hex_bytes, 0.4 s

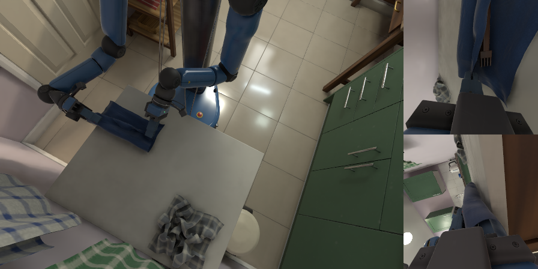R -343 704 266, 89 5 -45, -1 100 10, 29. L -144 696 216, -36 61 -71, 27 79 55, 3. Base. Camera 1521, 8 95 30, 100 -8 0

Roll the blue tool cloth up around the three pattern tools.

7D98117FF7F980E5FDBF98008467E2800800800FFF800800800
